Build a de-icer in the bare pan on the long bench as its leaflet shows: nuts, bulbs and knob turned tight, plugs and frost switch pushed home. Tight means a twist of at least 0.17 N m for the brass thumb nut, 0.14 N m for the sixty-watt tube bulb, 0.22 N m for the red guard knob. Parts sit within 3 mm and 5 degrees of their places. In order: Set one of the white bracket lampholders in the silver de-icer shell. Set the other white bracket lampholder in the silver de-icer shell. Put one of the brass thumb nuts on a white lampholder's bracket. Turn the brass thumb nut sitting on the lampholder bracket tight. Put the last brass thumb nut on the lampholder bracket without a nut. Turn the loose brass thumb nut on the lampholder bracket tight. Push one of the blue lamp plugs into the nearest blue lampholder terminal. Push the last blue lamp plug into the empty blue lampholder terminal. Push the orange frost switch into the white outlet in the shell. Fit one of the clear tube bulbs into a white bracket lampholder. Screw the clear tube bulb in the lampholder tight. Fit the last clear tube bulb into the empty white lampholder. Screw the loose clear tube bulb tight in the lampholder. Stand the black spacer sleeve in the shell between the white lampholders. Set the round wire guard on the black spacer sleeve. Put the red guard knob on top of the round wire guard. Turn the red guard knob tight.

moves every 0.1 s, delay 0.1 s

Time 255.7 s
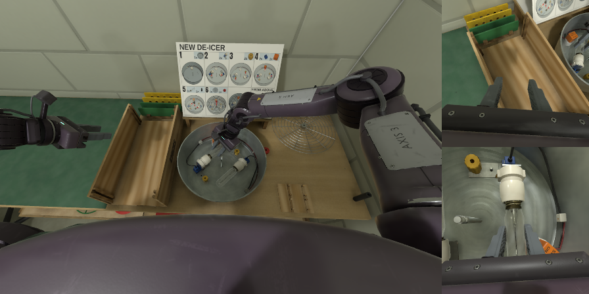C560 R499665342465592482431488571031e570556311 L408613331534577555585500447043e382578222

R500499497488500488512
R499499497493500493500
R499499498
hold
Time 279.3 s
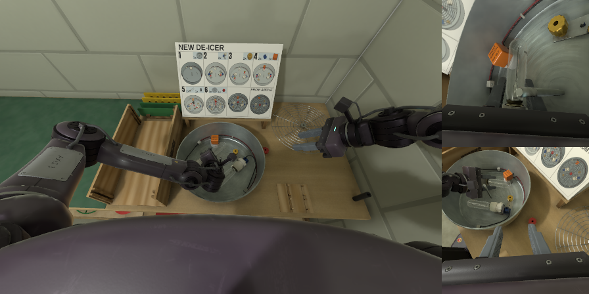C560 R565612323445576534552500585043e636553232 L495664340494561579549571449031e421584301

L500500498496500496500
L501501498489500489497
L501501498483501483500e463525459
L501500498480501480500e469522460
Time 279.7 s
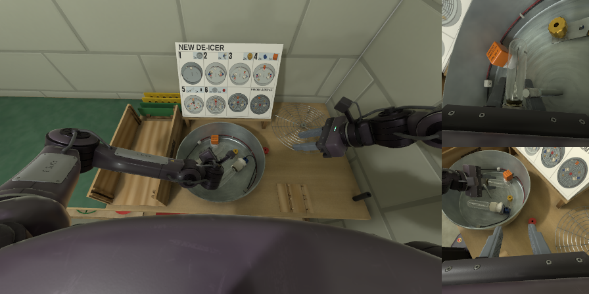C560 R565612323445576534552500585043e636553232 L495664340501570571556559442031e410590290

L501500498479500480500
L500500498479500480500
L500500498479500480500
L500500498479500480500
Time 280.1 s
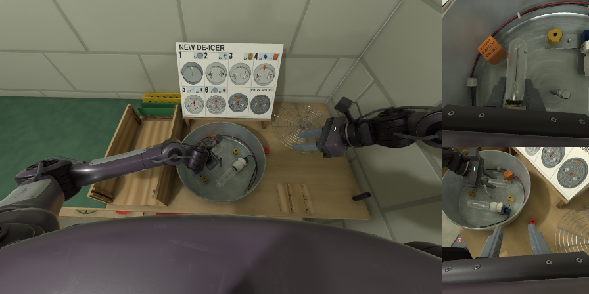C560 R565612323445576534552500585043e636553232 L496664340526585546568517429031e403595280

L500500498479501480500
L500500498479501480500
L500499498481500483500
L499499498490500491500
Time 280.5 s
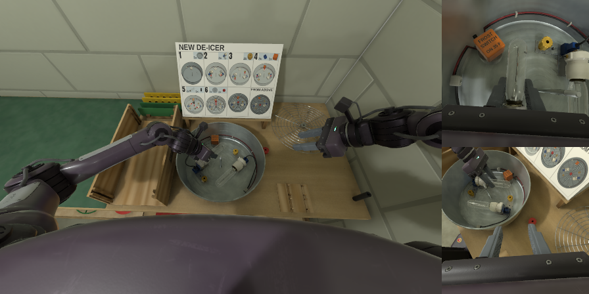C560 R565612323445576534552500585043e636553232 L496664339553583518567473431030e403594279

hold
L499499499500500500500
hold
L499499499500500500511
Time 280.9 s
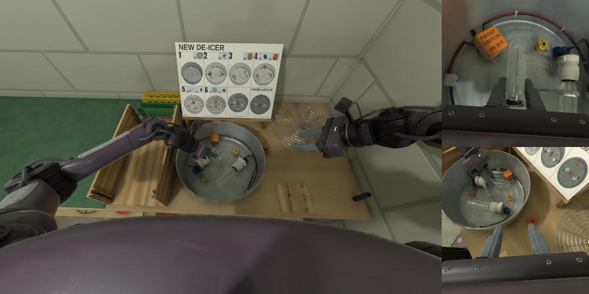C560 R565612323445576534552500585043e636553231 L496664339557581513565466432030e402594279

hold
hold
hold
hold
hold
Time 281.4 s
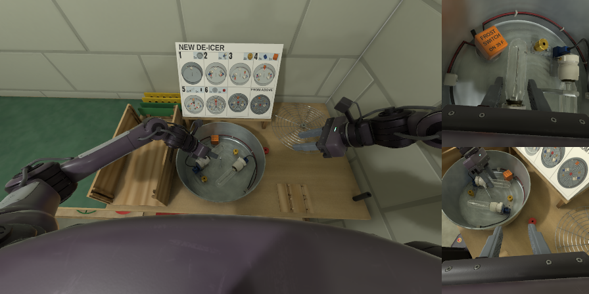C560 R565612323445576534552500585043e636553231 L496664339557581513565466432041e403594279

L499500499504500503500
L499501500514500513500
L498500500522500522500
L498499500526500525500
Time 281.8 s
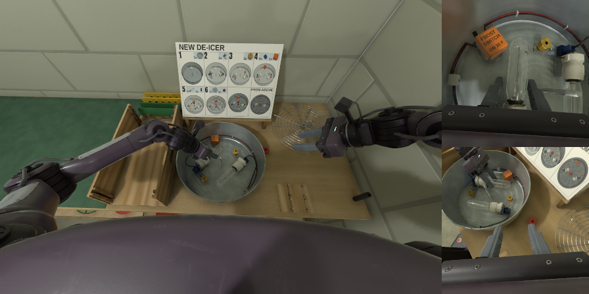C560 R565612323445577534552500585043e636553231 L496665339545586525568485429041e403594279

L498499501527500524500
L499499501524500522500e509498511
L499498500521500521500
L498498500520500519500
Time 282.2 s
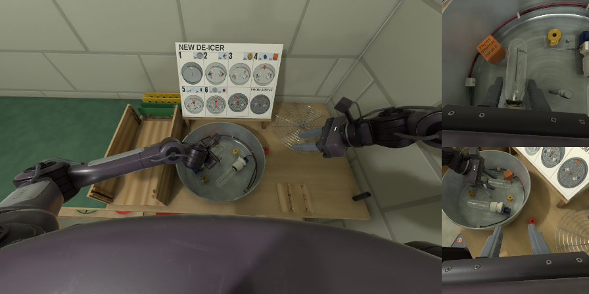C560 R565612323445576534552500585043e636553232 L495664340515581557565536432041e407594285

L498499499519500517500
L497499500518499517487
L497499500513499513500
L498500499506500505500
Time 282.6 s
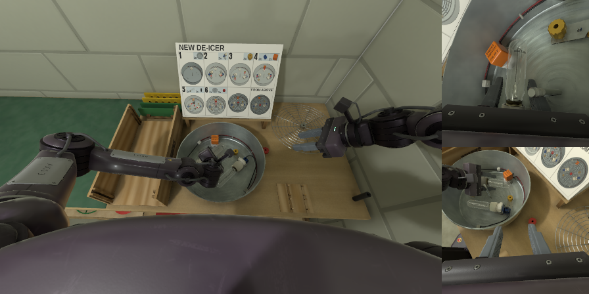C560 R565613323445577534552500585043e636553232 L495664340495563577551568447041e420584300

hold
L498500498500500500500
hold
hold
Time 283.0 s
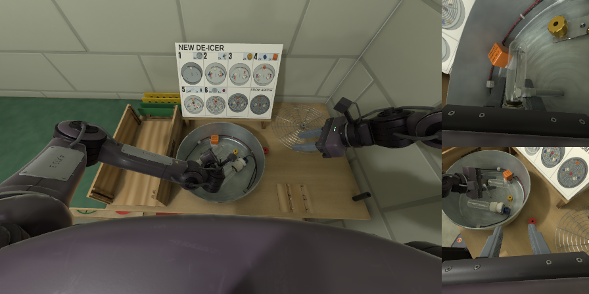C560 R565612323445576534552500585043e636553231 L495664340494561579549571449031e421583301

L499500497494500495497
L500501497486500487500
L501501497481500481500e461527456
L500500497479501480500e472522461
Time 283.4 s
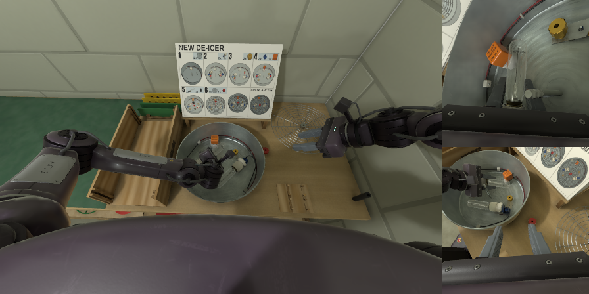C560 R565612323445576534552500585043e636553231 L495664340502572570558556440031e409591289

L500500497479501480500
L500500497479500480500e490511479
L499500497479500480500
L499500497479500480500
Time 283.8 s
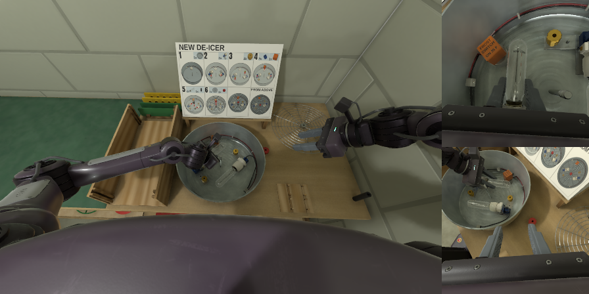C560 R565612323445576534552500585043e636553231 L496664340528586543569513429031e403595279

L499500497479500481500
L499500497479501481500
L499499498484501485500
L499499498493500493500
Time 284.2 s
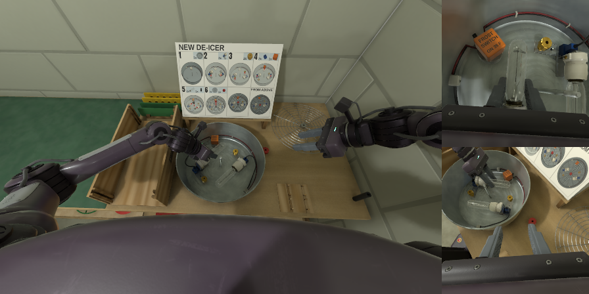C560 R565612323445576534552500585043e636553231 L496664339554582516566470431031e402594279

hold
hold
L498499499500500501511
hold
hold
